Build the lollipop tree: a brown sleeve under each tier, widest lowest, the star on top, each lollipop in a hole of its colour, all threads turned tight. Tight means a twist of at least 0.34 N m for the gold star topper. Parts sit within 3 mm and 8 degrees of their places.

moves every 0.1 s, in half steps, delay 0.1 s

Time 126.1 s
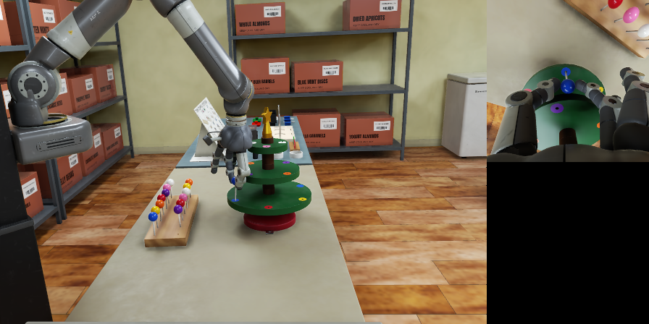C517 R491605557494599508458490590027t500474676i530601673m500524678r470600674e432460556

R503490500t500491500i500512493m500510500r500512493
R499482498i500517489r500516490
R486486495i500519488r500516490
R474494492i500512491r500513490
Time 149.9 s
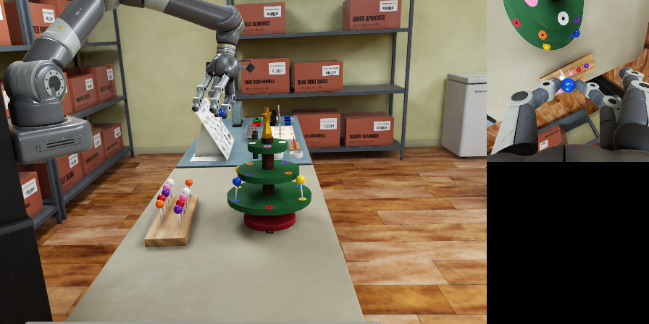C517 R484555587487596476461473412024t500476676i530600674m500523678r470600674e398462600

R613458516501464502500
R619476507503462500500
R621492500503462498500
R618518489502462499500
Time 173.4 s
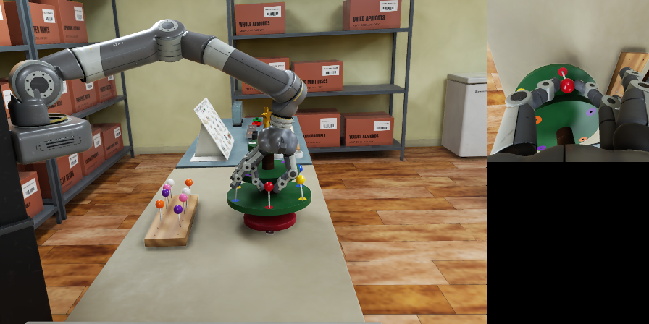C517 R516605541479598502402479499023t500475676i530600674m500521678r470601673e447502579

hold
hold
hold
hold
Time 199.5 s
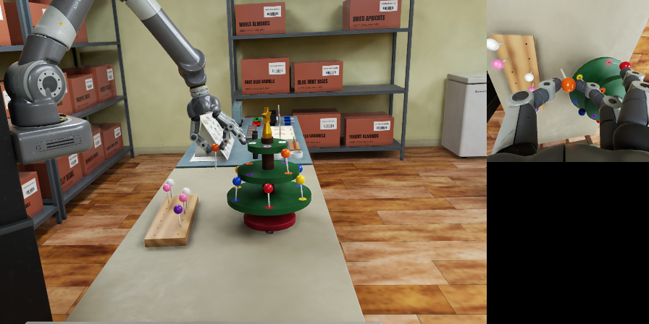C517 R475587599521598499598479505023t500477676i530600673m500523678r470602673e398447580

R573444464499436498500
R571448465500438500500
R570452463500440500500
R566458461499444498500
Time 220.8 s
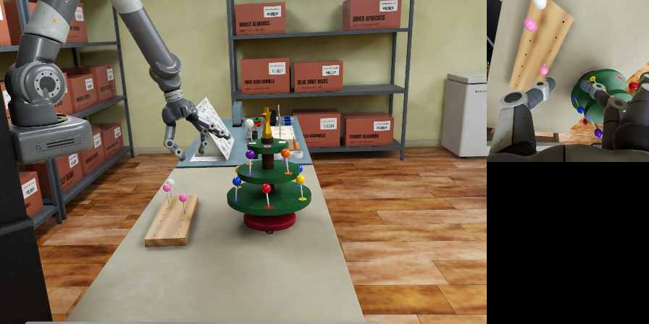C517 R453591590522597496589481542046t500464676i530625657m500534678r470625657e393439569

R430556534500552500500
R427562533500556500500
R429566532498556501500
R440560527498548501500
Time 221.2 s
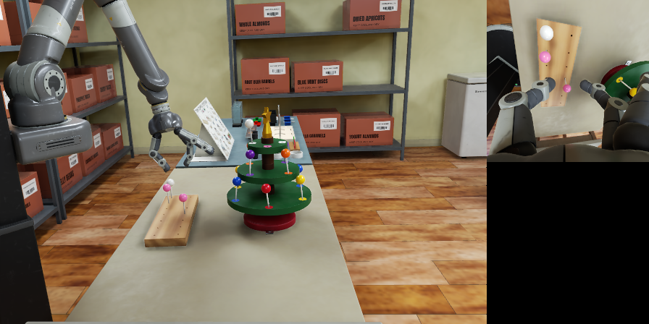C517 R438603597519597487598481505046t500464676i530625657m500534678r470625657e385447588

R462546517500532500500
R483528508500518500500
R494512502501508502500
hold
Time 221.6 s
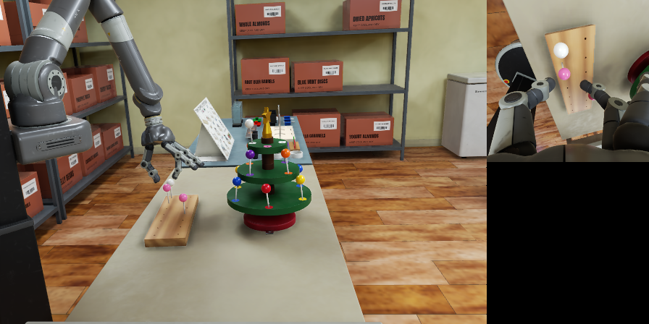C517 R429614601515597481596481478046t500464676i530625657m500534678r470625657e382456600

R502498499
hold
hold
R500512500t500503499m500498500
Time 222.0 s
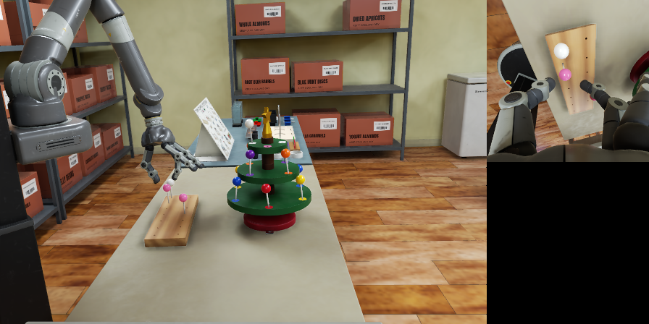C517 R429614601515597482596482478046t500464676i530625657m500534678r470625657e383456600

R502524499t500506499m500496500
R502532499t500505500
R502536499t500504500m500496500
R500530500t500504500m500496500
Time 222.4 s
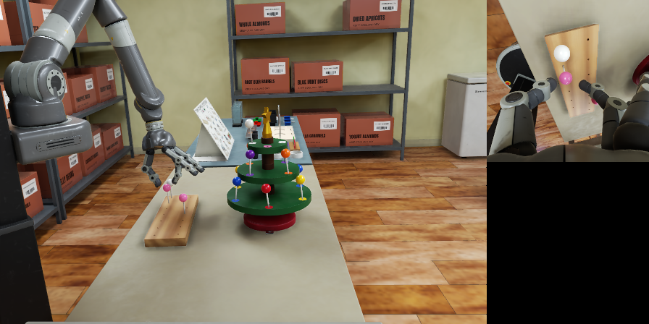C517 R429619600514597482596482478040t500468676i530625657m500531678r470625657e385459603

R500520500t500505500m500496500
Rm500496500
R500502500t500504500m500496500
R500500500t500504500m500496500
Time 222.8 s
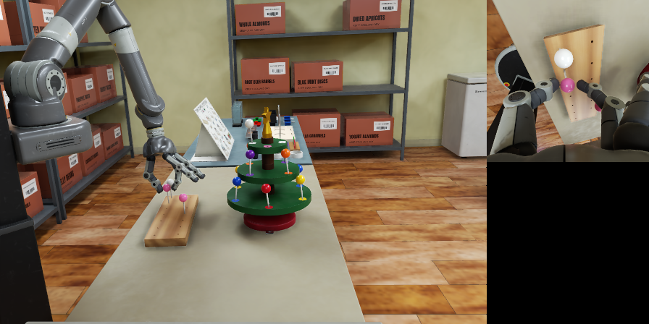C517 R429624601514597482596482478031t500472676i530625657m500526678r470625657e387463606

R500496500t500504500m500496500
R499478498t500504500m500496500
R502456499t500501499i500499501m500497499r500499501
R521444507t500503498i500493506m500493497r500493506
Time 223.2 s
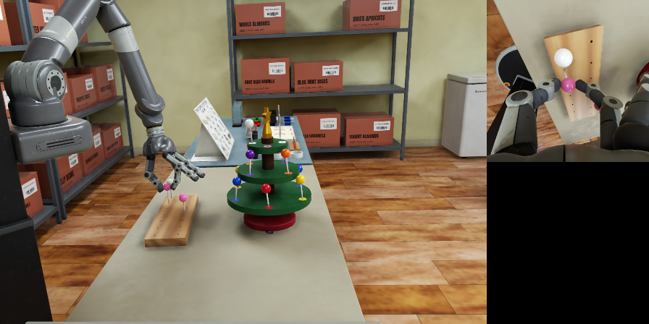C517 R429622601515597482596482478025t500475676i530625657m500524678r470625657e386461604

R543440517
R568434523t500505499i500492506m500493498r500492506
R586428522i500492506r500492506
R595426518498500501500i500492506r500492506
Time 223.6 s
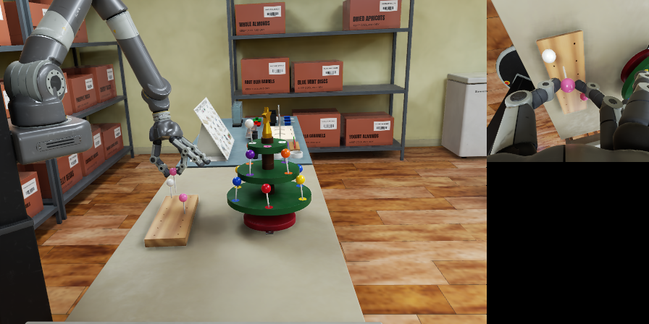C517 R438608604515597482596482478024t500475675i530618662m500522677r470618662e385454597

R598428513i500492505r500492505
R597428508i500492505r500492505
R597428501500500500500i500492505m500493498r500492505
R598428495i500492504r500492505
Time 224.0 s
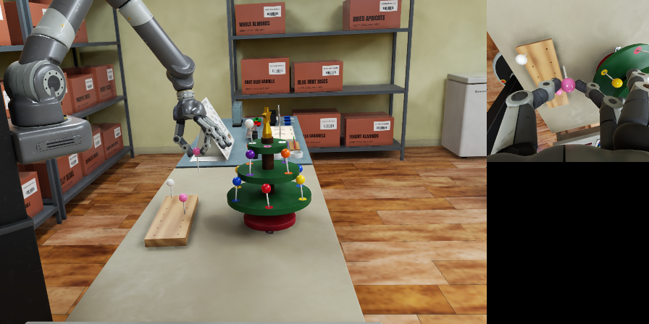C517 R459591607514597482596482478024t500476676i530608669m500523678r470608669e391450590

R598430490498500501500
R596430484
R597428478501500502500
R595428469
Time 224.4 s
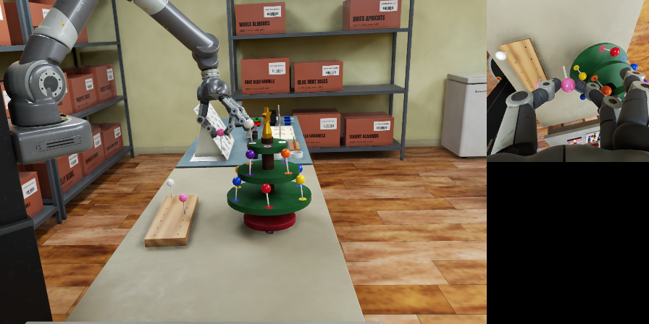C517 R481575605513597481596483478024t500476676i530600673m500523678r470601674e399450585

R593432463500500500500
R590434456
R585436450
R576444444500500500500
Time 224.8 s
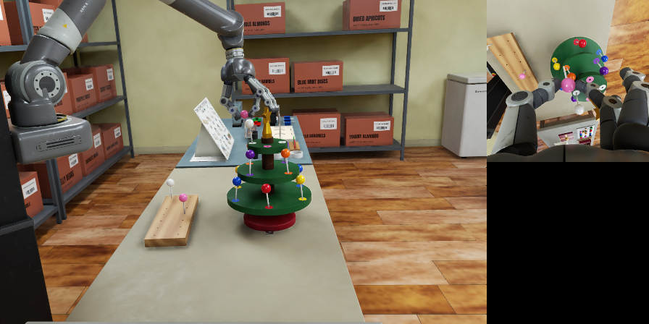C517 R502559597512598482596484478024t500476676i530600673m500523678r470601674e408452580

R564454443
R543472454
R521486468500500500500
R508494484
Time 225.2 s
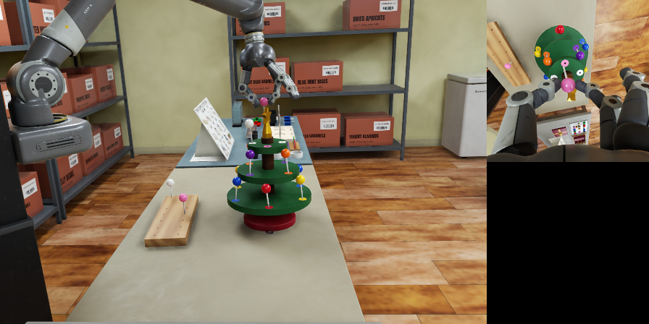C517 R516549585511598482596485478024t500476676i530600673m500523678r470600674e416454575

hold
hold
hold
hold
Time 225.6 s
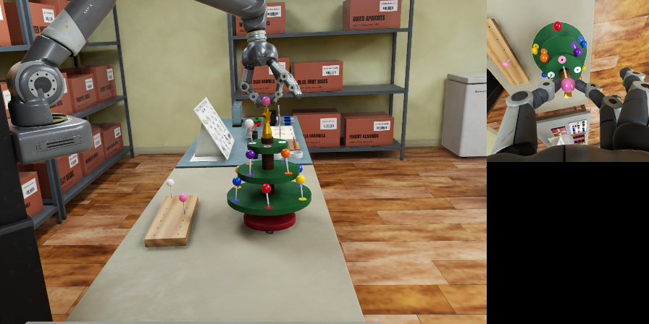C517 R517549583511598482596485478024t500476676i530600673m500523678r470600674e417454574

hold
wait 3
R499514498
R497528500
R498538501502500499500
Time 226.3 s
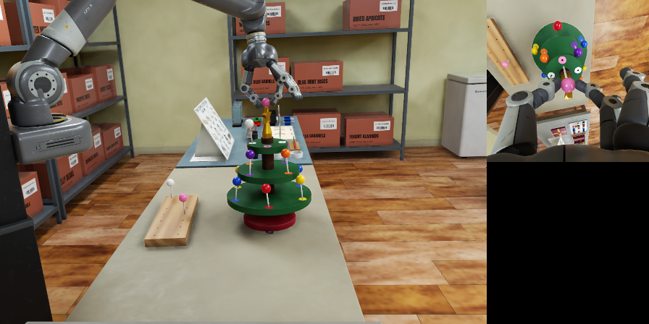C517 R517551582511598482596485478024t500476676i530600673m500523678r470600674e417454574

R500540500502500496500
R499534498
R499524498
R500518500
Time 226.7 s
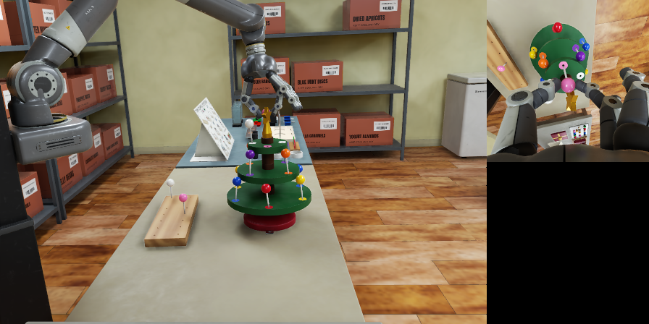C517 R517559583513598482596483477024t500476676i530600673m500523678r470600674e418456575

R500516500
R500516500
R500514500
hold
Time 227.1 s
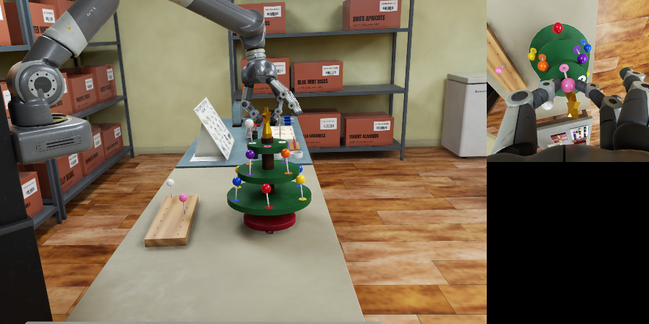C517 R517563583513598483596483478024t500476676i530600673m500523678r470600674e419457576

R499502498
hold
hold
hold
R501500504496500501500t500502499m500496499
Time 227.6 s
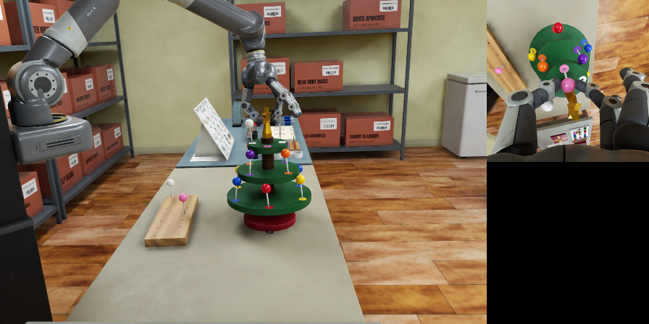C517 R517563582513598483596483478024t500476676i530600673m500523678r470600674e419457576

R501500507490500500500t500500499m500499500
R500502510490500500500t500498500m500502500
R501502507493500501500t500497500m500503500
Rt500496500m500504500
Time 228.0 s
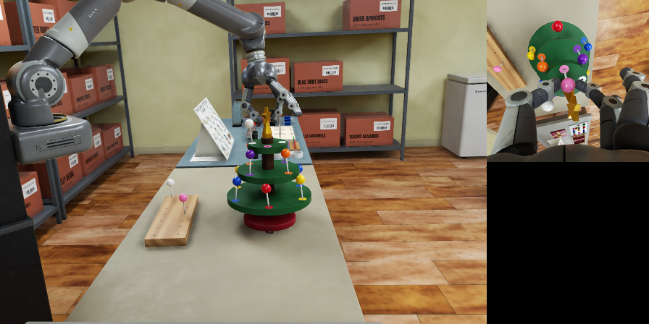C517 R517563584513597477596482478026t500475675i530600673m500524678r470600674e419459579

R500498500t500492500i500507496m500508500r500507496
R498490501t500491500i500513492m500508500r500515490
R495480504i500514491r500516490
R495476509i500512492r500516489
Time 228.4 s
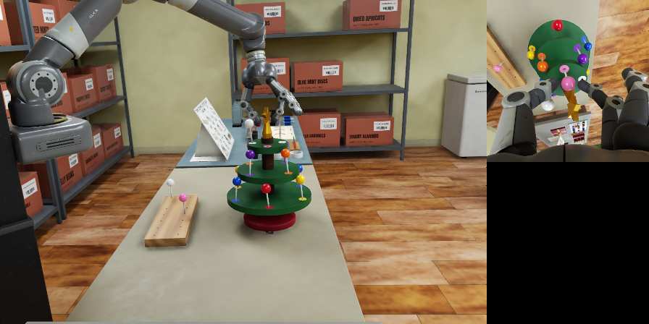C517 R517563584513596476596482479039t500468676i530606670m500531678r470606671e419459580

R492472519500502500500i500509494r500511492
R476460531500516500500i500507496r500506494
R451448535502532499500i500506496r500504496
R419454522504544499500i500505496
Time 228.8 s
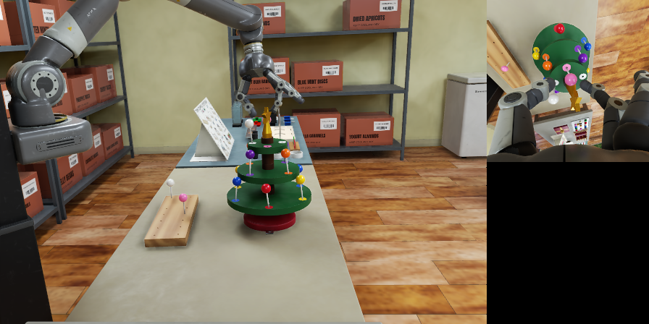C517 R514556588511596476595482473046t500464676i530620661m500533678r470622660e416457581

R397470504506554498500
R389492487505560496500i500503497
R387512478503560498500
R391532473503560498500
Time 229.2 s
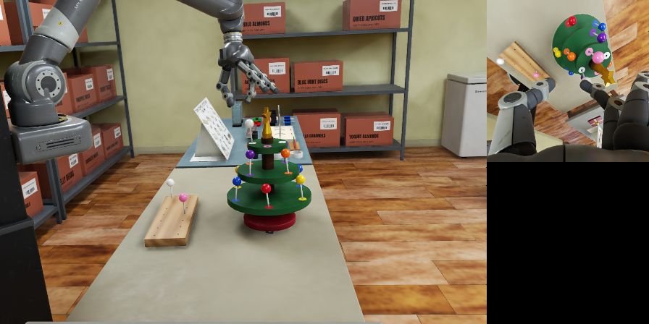C517 R493549590505597477576481438046t500464676i530622659m500534678r470624657e401448579

R396546470503560498500i500504496
R403560466503558498500
R413572469502558496500
R422584472499560496500
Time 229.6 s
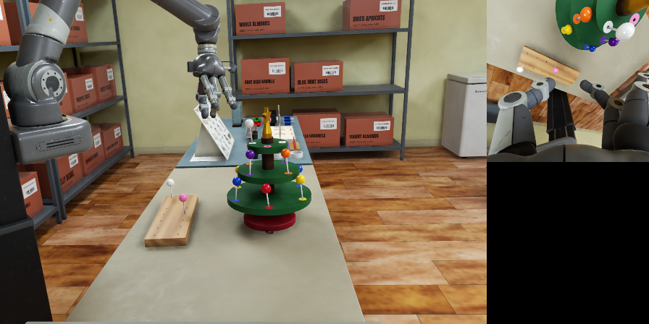C517 R470559583498598479540482410046t500464676i530622659m500534678r470624657e389441576

R432592474499560496500
R446598479501558494500
R457604480499558493500
R465610484498558494500
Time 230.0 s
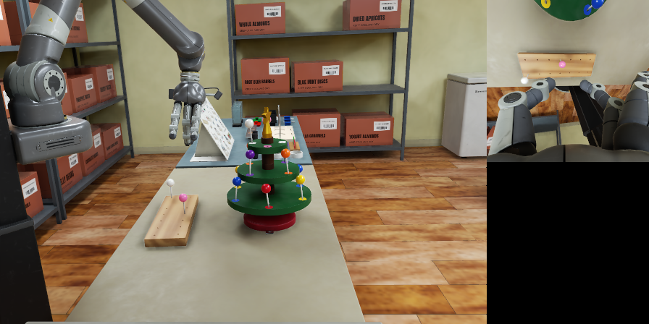C517 R454579578492598482495481402046t500464676i530622659m500534678r470624657e388444581

R473610488498558494500
R484604492498554494500
R491592495499546496500
R495566496500532497500
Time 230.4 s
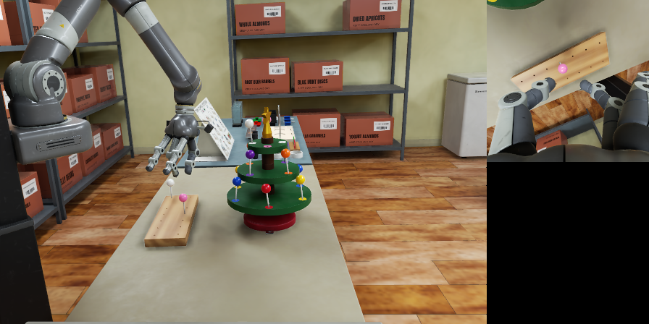C517 R448604575489598484452480415046t500464676i530622659m500534678r470624657e397457595

R499538498500520497500
R500516500
hold
hold
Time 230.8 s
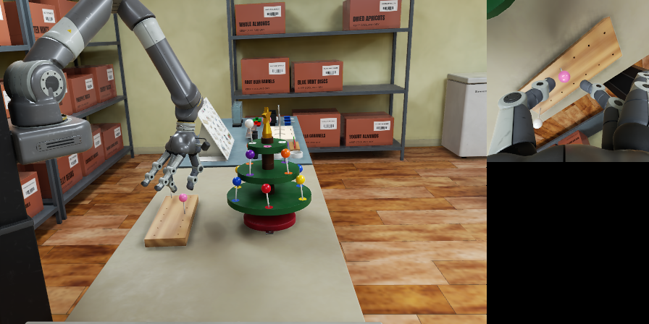C517 R447614575488598485437481425046t500464676i530622659m500534678r470624657e403464599

R500500500500500500500
R500500500
hold
hold
R500510500t500505500i500503497m500495500e510504497
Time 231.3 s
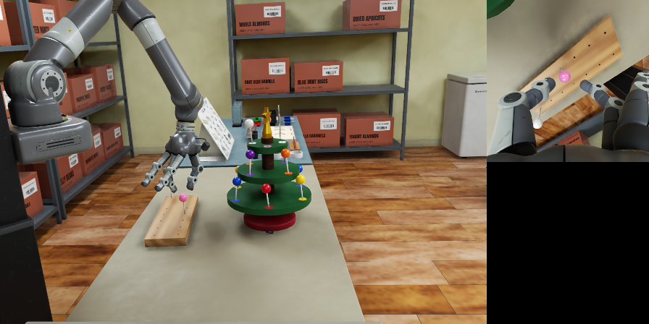C517 R447614575488598485437481425046t500464676i530622659m500534678r470624657e403464599

R500522500
R502532499
R500538500t500504500i500503497m500495500
R500532500t500504500m500495500
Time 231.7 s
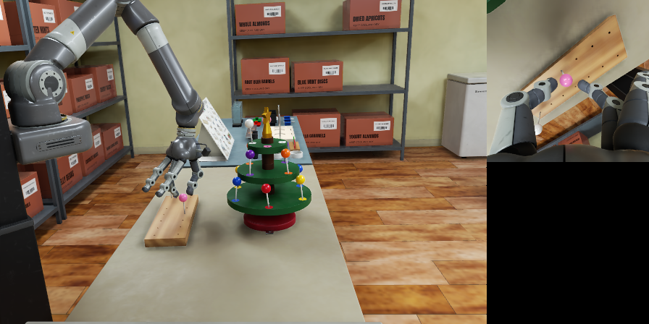C517 R447620575488598485437481425037t500468676i530621660m500529678r470624657e406467600

R500520500t500504500
R502508499t500504500m500495500
Rt500504500m500495500
Rt500504500
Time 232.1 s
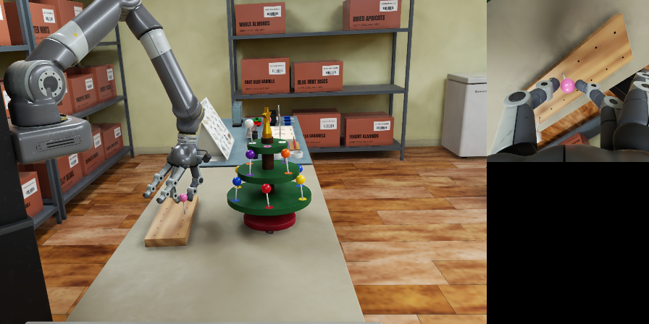C517 R448624575488598485437481425027t500473676i530621661m500523678r470624657e409470601

R500496500t500501500m500499500
R500478500t500502499i500503497m500496498r500499501
R499456498t500504498i500499501m500492497r500494505
R500436497500502500500t500504499i500496503r500493506
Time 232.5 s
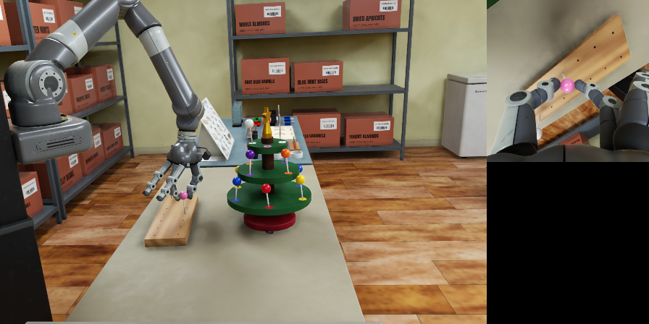C517 R448620575488598485437481425025t500474676i530620661m500522678r470624657e408469600

R503422498498504501500i500494504r500492506
R509404495498506501500t500504499i500494504r500492506
R517388492498510501500i500492505r500492506
R527384486498512501500i500492505r500492505
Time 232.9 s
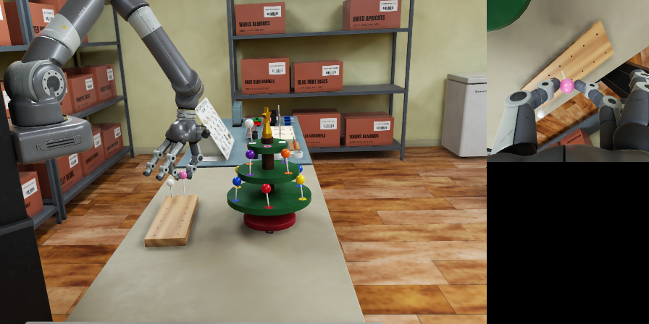C517 R449601574488598486434481427024t500474676i530613666m500521677r470615665e398458596

R538388481498510501500i500492505r500492505
R550394476498510501500i500492505r500492505
R560400473497512502500i500493504r500493504e503478465
R571406468497512502500r500494504
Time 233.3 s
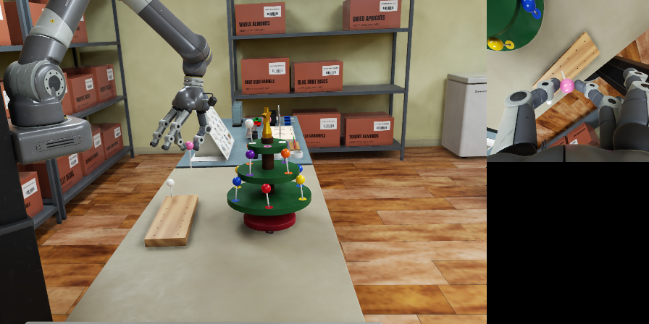C517 R458576570486598487428481433024t500474675i530604672m500521677r470605671e390448587

R580414466498510501500
R589424464498510501500
R595434462498512501500
R602444462498512501500
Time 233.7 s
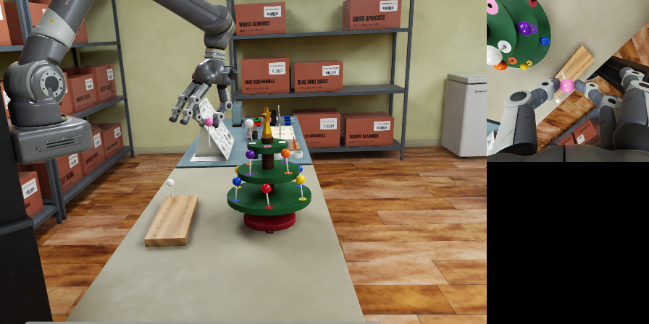C517 R476558562484598487423479439024t500474675i530601674m500521677r470601674e397447581

R609454464498510501500
R612464469498510501500
R616474476499512498500
R609488494499510498500
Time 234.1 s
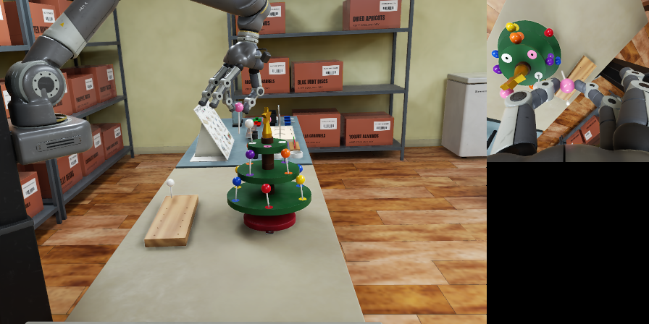C517 R500548555482597487419478447024t500474675i530601674m500521677r470600674e415456580

R593500512500508500500
R558508526
R526510528
R506506518
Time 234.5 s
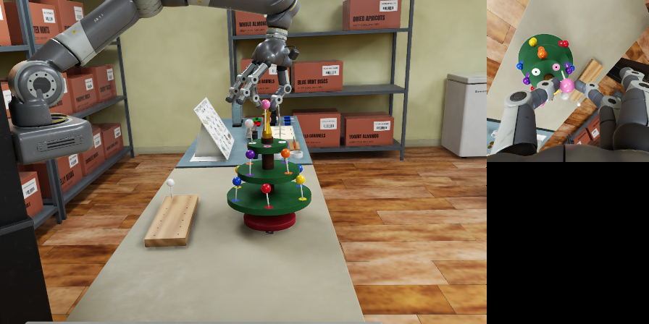C517 R516548558481597487416477451024t500474675i530601674m500521677r470600674e431470576

hold
R501500502502502499500
R500500500
hold
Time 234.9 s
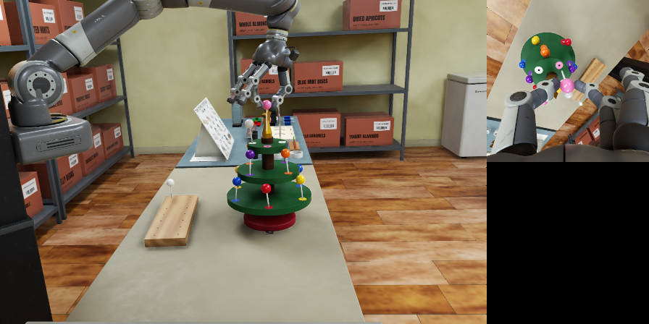C517 R517548560481598488416478451024t500474675i530601674m500521677r470600674e432471577

hold
hold
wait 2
R500514500499500498500
R500528497500500497500
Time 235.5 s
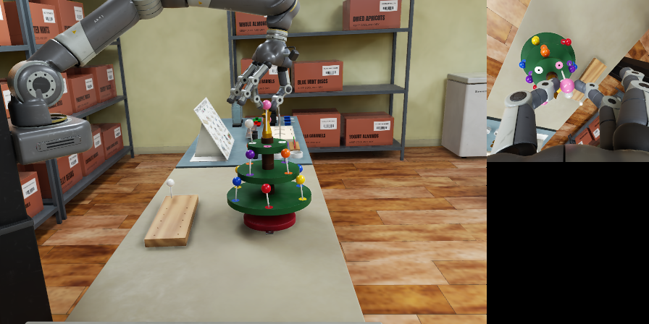C517 R517549559482598488415478451024t500474675i530601674m500521677r470600674e432471577

R499538498502500496500
R499540498
R500534500
R502526499
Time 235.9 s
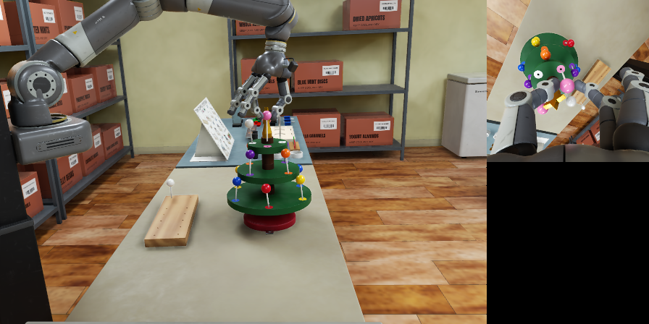C517 R517557559483598489415480451024t500474675i530601674m500521677r470600674e431472579

R500520500
R500518500
R500516500t500505499m500494499
R499514498
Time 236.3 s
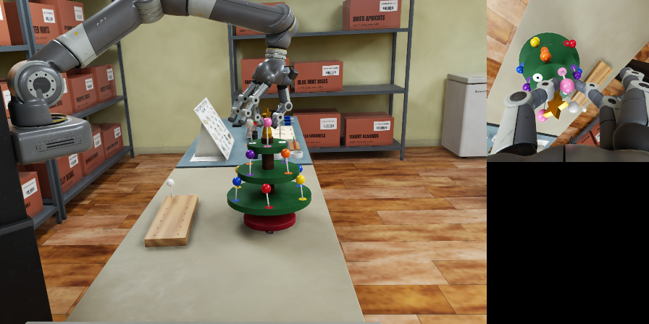C517 R517562559484598489415480451024t500474675i530601674m500521677r470600674e432474580

R499508498
hold
hold
hold
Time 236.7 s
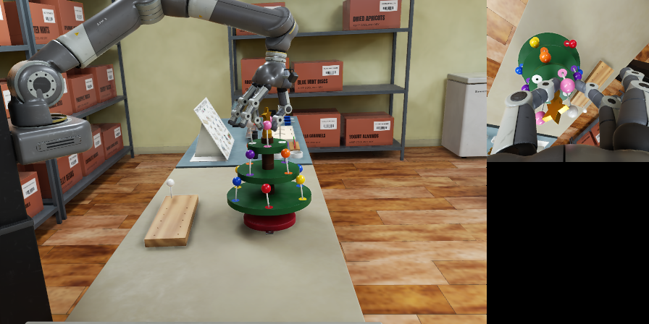C517 R517563559484598489415480451024t500475676i530601674m500522678r470600674e432474580

hold
hold
hold
hold
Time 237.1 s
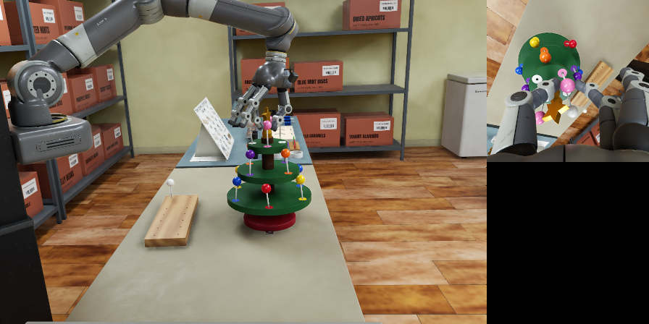C517 R517563559484598489415480451024t500475676i530601674m500522678r470600674e432474580

hold
hold
hold
hold
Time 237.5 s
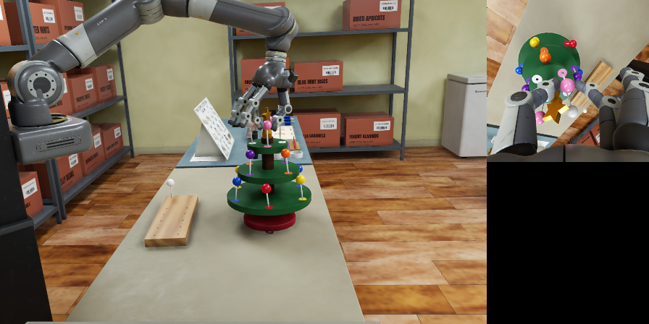C517 R517563559484598489415480451024t500475676i530601674m500522678r470600674e432474580

hold
hold
hold
hold
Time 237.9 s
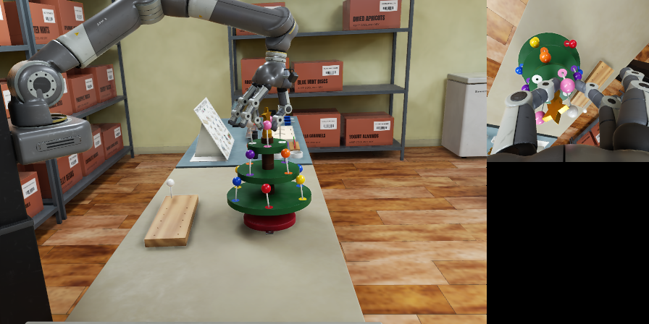C517 R517563559484598489415480451024t500475676i530601674m500522678r470600674e432474580

hold
hold
hold
hold
